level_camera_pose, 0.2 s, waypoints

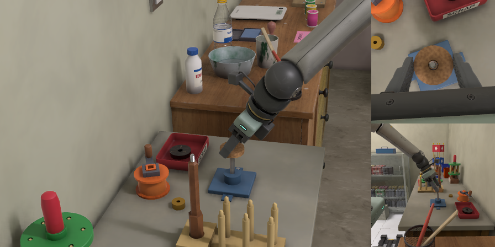R 72 649 1094, -46 84 29, 54 0 84, 56. Camera 1518, -3 47 88, 100 5 0
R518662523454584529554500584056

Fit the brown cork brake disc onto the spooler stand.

R518668523454584529554500584051
